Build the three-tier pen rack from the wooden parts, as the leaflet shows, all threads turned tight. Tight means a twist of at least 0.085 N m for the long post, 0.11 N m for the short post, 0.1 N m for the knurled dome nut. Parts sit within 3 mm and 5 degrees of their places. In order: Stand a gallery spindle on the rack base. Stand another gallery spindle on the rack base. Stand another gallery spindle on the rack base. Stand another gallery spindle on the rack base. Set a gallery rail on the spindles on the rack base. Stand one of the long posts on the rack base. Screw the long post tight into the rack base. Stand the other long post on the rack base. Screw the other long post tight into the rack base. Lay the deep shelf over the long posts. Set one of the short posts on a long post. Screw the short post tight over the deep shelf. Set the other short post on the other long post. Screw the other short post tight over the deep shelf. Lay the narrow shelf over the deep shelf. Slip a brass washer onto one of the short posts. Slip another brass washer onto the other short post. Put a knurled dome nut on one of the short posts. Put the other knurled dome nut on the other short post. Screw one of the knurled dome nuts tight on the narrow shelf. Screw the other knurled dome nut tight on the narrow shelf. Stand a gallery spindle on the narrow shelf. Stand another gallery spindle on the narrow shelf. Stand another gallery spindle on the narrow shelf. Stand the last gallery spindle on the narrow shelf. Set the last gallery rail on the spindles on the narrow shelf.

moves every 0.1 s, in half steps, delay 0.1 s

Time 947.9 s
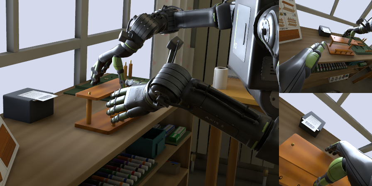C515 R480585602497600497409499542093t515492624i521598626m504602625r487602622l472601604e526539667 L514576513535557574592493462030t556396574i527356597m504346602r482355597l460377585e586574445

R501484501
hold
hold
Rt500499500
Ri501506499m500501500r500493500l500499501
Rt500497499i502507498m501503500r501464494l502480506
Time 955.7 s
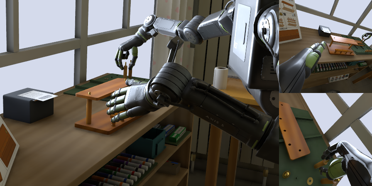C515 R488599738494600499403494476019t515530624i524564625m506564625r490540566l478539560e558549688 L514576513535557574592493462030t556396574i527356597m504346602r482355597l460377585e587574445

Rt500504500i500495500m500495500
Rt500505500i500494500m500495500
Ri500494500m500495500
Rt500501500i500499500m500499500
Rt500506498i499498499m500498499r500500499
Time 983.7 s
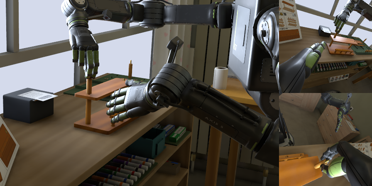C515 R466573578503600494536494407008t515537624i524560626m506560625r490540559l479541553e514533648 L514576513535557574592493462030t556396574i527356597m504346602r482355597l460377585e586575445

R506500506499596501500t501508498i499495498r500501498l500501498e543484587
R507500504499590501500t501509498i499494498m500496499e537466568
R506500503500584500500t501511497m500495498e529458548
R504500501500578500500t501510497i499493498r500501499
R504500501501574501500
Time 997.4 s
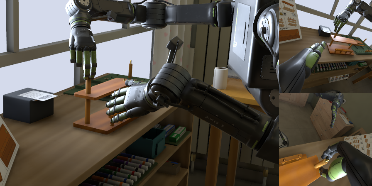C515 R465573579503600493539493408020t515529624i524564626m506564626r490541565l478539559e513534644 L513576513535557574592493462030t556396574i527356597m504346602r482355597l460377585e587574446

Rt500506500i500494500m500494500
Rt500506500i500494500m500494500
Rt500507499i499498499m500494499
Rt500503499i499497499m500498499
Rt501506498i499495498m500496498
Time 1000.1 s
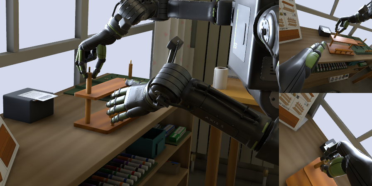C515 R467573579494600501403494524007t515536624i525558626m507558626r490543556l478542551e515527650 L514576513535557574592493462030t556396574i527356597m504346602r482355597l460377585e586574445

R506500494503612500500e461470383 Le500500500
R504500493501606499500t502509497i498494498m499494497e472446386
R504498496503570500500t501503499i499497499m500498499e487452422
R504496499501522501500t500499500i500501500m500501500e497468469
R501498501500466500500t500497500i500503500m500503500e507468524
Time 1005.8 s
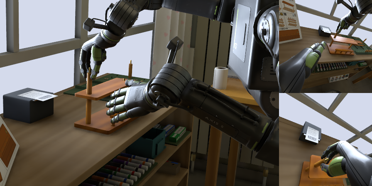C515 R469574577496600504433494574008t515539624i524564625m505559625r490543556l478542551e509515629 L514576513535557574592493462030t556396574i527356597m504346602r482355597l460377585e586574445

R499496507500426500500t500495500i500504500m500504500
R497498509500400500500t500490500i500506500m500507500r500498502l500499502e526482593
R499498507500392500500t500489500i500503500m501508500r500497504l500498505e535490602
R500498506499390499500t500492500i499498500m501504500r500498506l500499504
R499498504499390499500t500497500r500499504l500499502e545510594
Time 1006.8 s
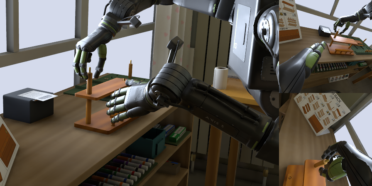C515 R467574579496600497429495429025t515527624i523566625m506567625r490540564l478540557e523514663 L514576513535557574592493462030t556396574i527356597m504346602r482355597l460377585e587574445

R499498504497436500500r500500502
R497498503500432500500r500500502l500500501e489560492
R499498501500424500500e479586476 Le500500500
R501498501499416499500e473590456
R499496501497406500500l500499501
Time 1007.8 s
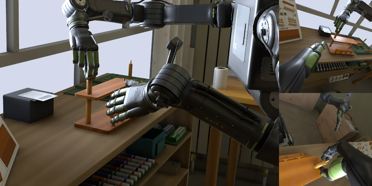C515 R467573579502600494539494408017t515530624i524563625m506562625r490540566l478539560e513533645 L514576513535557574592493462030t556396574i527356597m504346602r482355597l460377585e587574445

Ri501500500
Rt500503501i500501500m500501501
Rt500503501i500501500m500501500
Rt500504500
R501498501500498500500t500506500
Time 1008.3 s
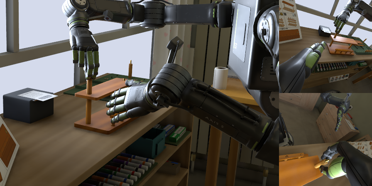C515 R466573579502600494539494408014t515534625i524563626m506563625r490540566l478539560e513533645 L514576513535557574592493462030t556396574i527356597m504346602r482355597l460377585e587574445

Rt500506500
hold
Rt500501499i500498499
Rt500505498i499495499m500497499r500500499l501500499
Rt500509496i499494498m500495498r500500497l501500497
Rt501511496i499493498m500494498
Rr500500497
Rr500500497l501501497
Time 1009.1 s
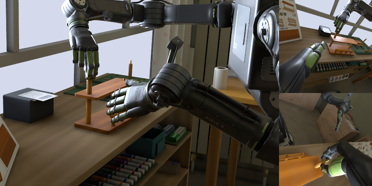C515 R466574579503600495540494408008t515539624i524562625m507562625r490540563l479539557e513533645 L514576513535557574592493462030t556396574i527356597m504346602r482355597l460377585e587574445

Rr500500497
Rr500500497
Rr500500497l500500498
R503496503500502500500
R504498504500532500500r500501497l500500498 L490506510494510506500
R507498504501574501500e535498579 L472516523486524511500
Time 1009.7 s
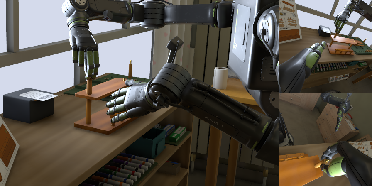C515 R466573579502600495531494405008t515538624i524561625m507561625r491540558l479540553e514534648 L513577513536558572591494459030t556396574i527356597m504346602r482355597l460377585e585574445

R507498504500592503500e545488589 L455524534479538519500e401508521
R507498504499588501500i499495499r499501499l500501499e539472572 L445530539476546527500e386518542
R506500503499582501500e532462553 L442534542476550530500e387516552
R507500501500578500500 L445534539479548533500
R507498501500574500500t503510497m499495498r500502499l500501499 L448532539482548533500
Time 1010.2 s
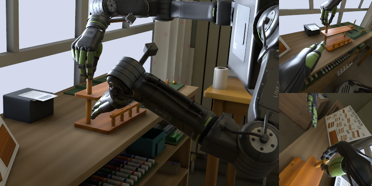C515 R467573579497600495455495411008t514539624i524562625m507562625r490541557l479541551e523526665 L499586522544580541568501426030t556396574i527356597m504346602r482355597l460377585e557577455

R507500501500572500500e504462504 L449534537486546534500
R506500500500574500500 L449534537489548537500
R507498499501576501500 L451536539492548537500
R506498497500582503500 L449540543496552541500
R504498496500592503500t503508497i498493498 L445550550500560548500
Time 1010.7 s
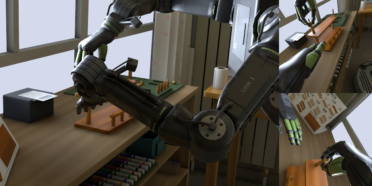C515 R469574579494600498409494460007t515540624i525562626m506561625r490543556l478542551e521520662 L484597531528595517526509404030t556396574i527356597m504346602r482355597l460377585e539576470

R504498496500602500500e455490420 L448556558505562549500
R503498494500606500500 L462556564509554542500
R500498494501608501500 L481548560509540531500
R501498493503608500500e464490386 L499534550506520517500
R503496494503592500500t503506498i499497499m500498499e476472398 L509522534501506507500
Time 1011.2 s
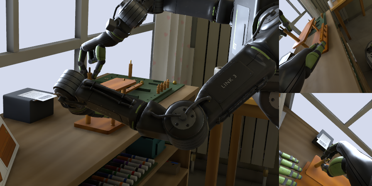C515 R468574577495600503415494552007t513539623i524561625m506561625r490543556l478542551e510519637 L474611547503599516481516403030t556396574i527356597m504346602r482355597l460377585e531577485

R504496499501550501500t502501500i499500500m500499500e491468441 L509508517
R503496503500500500500t501498500i500503500m500501500
R499496507499454496500t500496500i500505500m500502499
R496498510496424493500t500491500i500507500m500506499r500499501l500499501e521488576
R496498510496412493500t501489500i500505500r500499502e528492589 L501498501
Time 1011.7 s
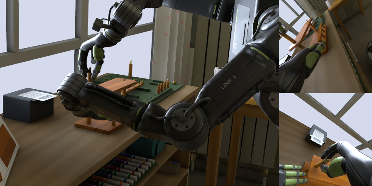C515 R468574578497600502411496545016t514534624i524566625m506565625r490543556l478541551e512513639 L475612549502599516480516403030t556396574i527356597m504346602r482355597l460377585e532578485

R497498506497408494500t501490500i500501500m500501500r500498506l500499504e532498587
R497498503499408496500t501495501r500499504l501499504
R500498503500408497500t500499501l501499506
R500498503499408499500t500501500r500498503
R499496501497422500500r500498503l500499504
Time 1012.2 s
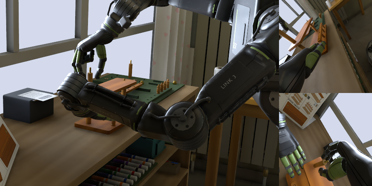C515 R467574579500600501407501464026t515526625i524567625m506566625r490540561l479539557e520515658 L475612549503599516480516403030t556396574i527356597m504346602r482355597l460377585e532578485

R500494500497456500500r500499503l500500502
R501496499r500500502e504498507
Re501494501
Rr500501501
Rr500501501
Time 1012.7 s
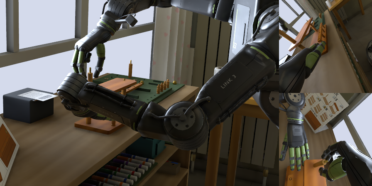C515 R467573579500600500416500446025t515527624i524567625m506566625r490540565l479539559e521515661 L475612549503599516480516403030t556396574i527356597m504346602r482355597l460377585e532578485

hold
hold
R503498497
L501496499
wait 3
R504498499 L506512506
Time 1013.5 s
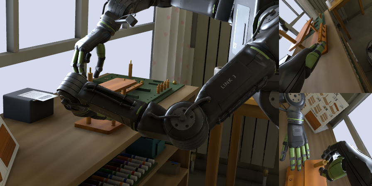C515 R467573579500600500415500447025t515527624i524567625m506566625r490540566l479539559e521515661 L475612549503599516480516403030t556396574i527356597m504346602r482355597l460377585e532578485

R508498497 L510526513
L509534511
L504532504500500500500
L503532500
L501532499m500502502
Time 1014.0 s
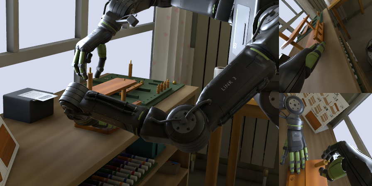C515 R468573578500600500415500447025t515527624i524567625m506566625r490540566l479539559e521515661 L476620551503599517480517403032t556396574i527356596m504344599r483355596l460377585e533580487

L501526499m500503503
Rt500504500i500495500m501496501 Li500501502m500505506
Lm500506507
Rt500504500i500495500m500496500 Li500503503m500505506
Rt500504500i500494500m500494500 L504512499i500503504m500506507r499503504
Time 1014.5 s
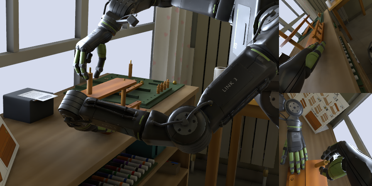C515 R468573578500600500416500447017t515530624i524562625m507563626r490540566l479539559e521515660 L476621551503598520480521404034t556396574i527353593m505342596r483352594l460377585e534581488

Ri500495500m500494500 Li499504504m499506507
Rt500503500i500494500m500495500 Li499506506r499504505
Rt500504500i499498499m500500499 Li499505506m499507508r499505506
Li500505506m499508509r499506507
Rt500504499i499496499m500495498 Lm499508509r499506507
Rt501513495i498489497m499489496r500500498l500500498 Li499507507m500509510r499506507
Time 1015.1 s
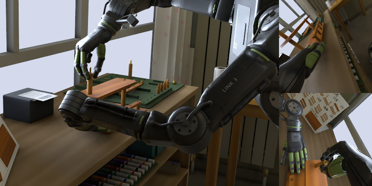C515 R468573578500600500415500447010t515535624i524559626m507560626r490540566l479539559e521515660 L476621551503598521480521404032t556396574i527355594m504343597r482353595l460377585e534581488

Rt502518493i498486496m499486495r500500497l501500497 Li499507507m500509511r500506507
Rt502521492i497486495m499486494
Rt503523490i497486494m499486493r500500497l501501498 Li500505506r500506507
Rt503526488i496485493m499485492r500500497l501500498 Lm499511512
Rl500500498 Li500505506m499512513
Ri496486494r500500497l500500498 Li499507508r499505505
Rl500500498 Lm499513514
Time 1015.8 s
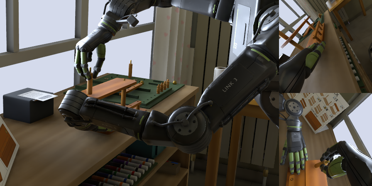C515 R468573578500600500415500447006t516536623i524556625m506558626r491540560l479540555e521515660 L476621551502598522480522404031t556396574i527356596m504345599r482355597l460377585e534581488

R503498500500508500500
R503498500500522500500t502525489r499501498l500501498 Lr500505505
R500498500500534500500 Lm500513513
R500498500500538500500
R501498501500538500500t504522491i498487495m499485493r500501499l500501499 Lm500514513
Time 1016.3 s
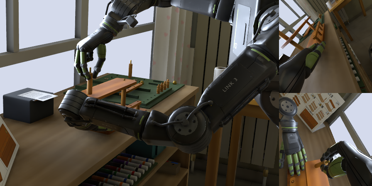C515 R468574578499600500406499465006t513536623i523555625m507559626r490541557l479541552e519515658 L476620551503597522480522405030t556396574i526357597m504346601r482356598l460377585e534581488

R501498501500538500500t504518493i498490496m499487494 Li500505506m500512512
R501498501501538499500t506521492i498489496m499485493r500501499e487490473 Lm500513513r500504504
R501498501501538499500t507524490i497489495m498483492r500502499 Li500505505m500514513r500503504
R501498501500538500500t508525489i497489495m498482491 Li500506506
R501498501500538500500t509527489i496488495m498480491 Lm500514514r500503504
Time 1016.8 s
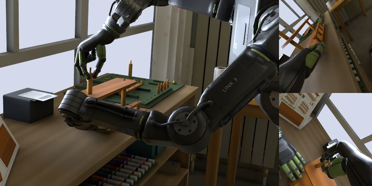C515 R468574578500600500400500496004t511537623i525554625m505558626r490542556l478542551e516514651 L476620551503597522480522405030t556396574i527357597m504346601r482356598l460377585e534581488

R500498500501530501500t510526489i496487495m501483492 Li500505505m500514514r500504504
R500498500501516499500m500483492 Lr500505505
Rt510527488i496485493m496481490 Lm499515514
R503500500500500500500 Lr499503502
hold
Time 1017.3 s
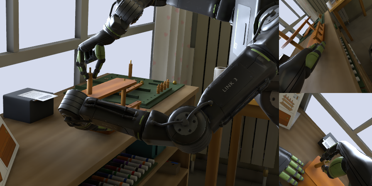C515 R468574578500600500401500513005t511536623i525555626m508558626r490543556l478542551e515514648 L476620552503597522480522405030t556396574i527357598m505346601r483356599l460377585e534581488

Li499504504m499515514
R501500496499508499500t510527488i494484493m496482490 Lr500502502
R503500497499522499500e493494479
R503500497500532500500t512527488 Li500503504
R501500499501538499500t513527488m503491495
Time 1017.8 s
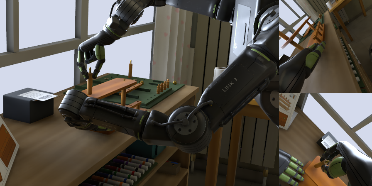C515 R468574578499600500403500524001t511538623i524556626m502551623r490543556l478542551e513513644 L476620552503597522480522405030t556396574i527357597m504346601r482356598l460377585e534581488

R500498500501530499500m503497499 Lm500516515r500502503
R500498500500514500500 Li500503503
Li500504504
R499500499t512525488i495479491m501495497
Li500503503r500502502
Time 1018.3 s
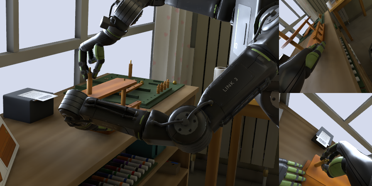C515 R468574578500600500408500540000t512539623i525558626m505550623r490543556l478542551e512513641 L476620551503598522480522405030t556396574i527357597m504346601r482356598l460377585e534581488

Rt506513496i496490497m500498499 Lm500517516
Rt499500500i497501500m499500500
R497498497500480500500t499498500i497503500m499502500
R497498497501446499500t500496500i499505500m499504501 Li500503503r501501502
R497498497500420500500t501490500i499509499m500514501r500499502l500499501e525502563
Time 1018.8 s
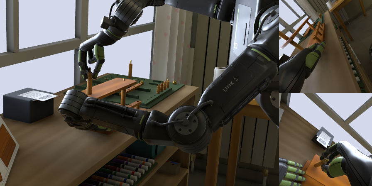C515 R468574578500600500405500530003t512537623i526560627m505550622r490543556l478542551e514513645 L476620551503597522480522405030t556396574i527357597m504346601r482356598l460377585e534581488

R499496499499412499500t502489501i499509499m501519503r500497503l500499504 Li500503503m500518517r501501502
R500496497499410499500t502493501i498505499m502520502r500498506l500499503 Lr500501500
R501498499500410500500i498500500m502509502r500499504l501499505e527510552 Lr500501501
R500496500499430501500m501500500l500500503 Lr500502502
R499496501497466503500m500496500r500500502l500500503 Lr500501500
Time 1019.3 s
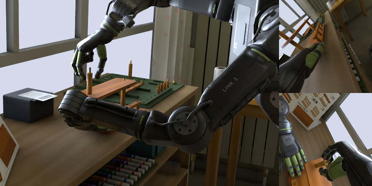C515 R468574578500600501411501454027t514527624i524568626m506571625r490541561l478540556e520515659 L476620551502597522480522405030t556396574i527357597m505346601r483356599l460377585e534581488

R500498500497490500500r500500502l500500502 Lm499518516
Rr500500502 Li499503504m499518516r500500499
R500498500500500500500r500500502 Lr499500499
Rr500500502l501500501 Li499502503m499519516r499500498
Rr500500502 Lr499500498
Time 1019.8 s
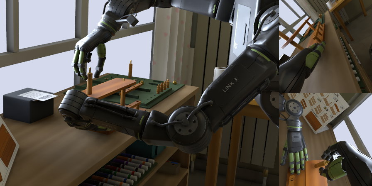C515 R468573578500600500416500446025t515527624i523567626m506567625r490541565l478540559e521516660 L476620551502597522480522405029t556396574i527357598m504346602r482356599l460377585e534581488

R501500501l500499501 Li500502502r500500497
Rt500505500i500494500m500496500l500499501 Lr500499496
Lr500498496
Rt500505500i500494499m500495500 Li500502502m500519517r500500497
Rt500505500i500493499m500495500 Lr500502503
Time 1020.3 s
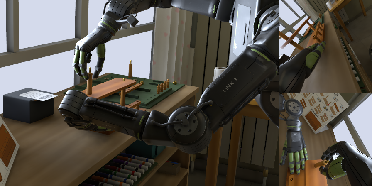C515 R468573578500600500416500446014t515532624i524561625m506562625r490541566l479539560e521516660 L476620551503597522480522405030t556396574i527357597m504346601r482355595l460377585e534581488

Rt500504500i500494500
Rt500504500i500501500m500495500 Lm500520518r500500502
Rt501500500m500495500 Lr500500501
Rt501506498i499495498m500498499
Rt502515495i499489498m500494497r500500498l500500498 Lm500521519r500501502
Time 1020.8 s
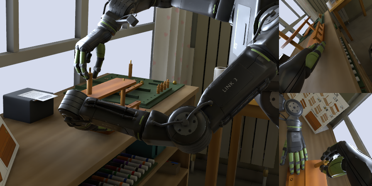C515 R468573578500600500416500446009t515535624i524559625m506559626r490541566l479539560e521516660 L476620551503598522480522405030t556396574i527357597m504346601r482355597l460377585e534581488

Rt501515495i499490498r500500497l501500497
Rt501517494i498490497m499493496 Lr500500501
Rt502519493i497490496m499492496r500500497l501501497
Rt502520492i497489495m499491495r500500497 Lr501500500
Ri498489496l501500498 Lm500522519r501503503
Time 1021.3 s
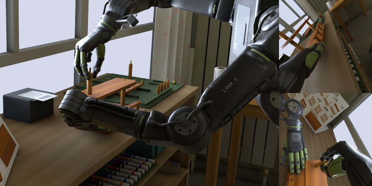C515 R468573578500600500416500446007t515536624i524558626m506558625r490540562l479540556e521516660 L476620551503597522480522405030t556396574i527357597m504346601r482355597l460377585e534581488

R501498501m500492496r500500497l500500498
R501498501500508500500l500500498 Lr500501500
R500498500500524500500 Lm499522519r500500499
R501498499500534500500m500491496r500501498l500501498
R501498499501538501500e488488477 Lr500501501
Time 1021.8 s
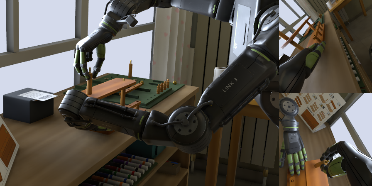C515 R468573578500600500409500459006t513537624i525557626m506559625r491541558l479540553e520516659 L476620551503597522480522405030t556396574i527357597m504346601r483355597l460377585e534581488

R500498500501538501500 Lr500500501
R500498500500536500500t505519493i497489496m499490495r499501499l500501499 Lm500523520
R501498501500536500500
R501498501501538499500t508519493r499501499l500501499
R501498501501530499500t509521491i497489495m499488494r500501499
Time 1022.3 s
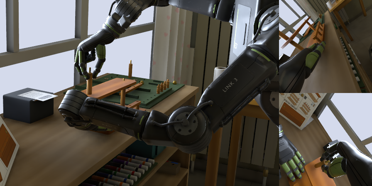C515 R468574578500600500400500492005t511537623i525556625m506559625r490542557l478542551e517514653 L476620551503597522480522405030t556396574i527357597m504346601r483355597l460377585e534581488

Rt510524490i496487495m499487494 Lr500500499
R501498501501504501500t511527488i496486494m499485493r500501499
Lm500524520r499500500
Rt512526489
R500498503500508500500t513526488 Lr500500501
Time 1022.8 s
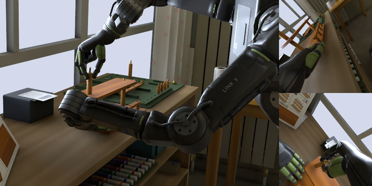C515 R468574578499600500400499499005t510538623i525555625m506559625r490543556l478542551e516514651 L476620551503597522480522405030t556396574i527357597m504346601r482355597l460377585e534581488

R501498501500524500500e493492482
R501500501500534500500 Li500501502m500524520
R501500501501538499500
R500500503501530499500 Lr500500499
Rt514526488i496486493m499484491 Li500502501
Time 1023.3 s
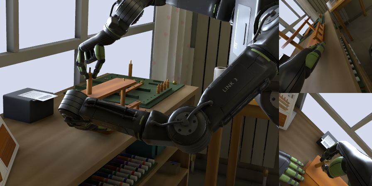C515 R468574577499600500403499525004t510538623i525554625m506560625r490543556l478542551e513513645 L476620551503597522480522405030t556396574i527356597m504346601r482355597l460377585e534581488

R501500504500504500500 Lm500525520r500501500
Rt516526488i496487494m499483491 Li500505505
Li500501500
Rt508513496i497493497m500492497 Li500500499r500499500
Rt499500500i500499500m501501500 Li501499498m500523518
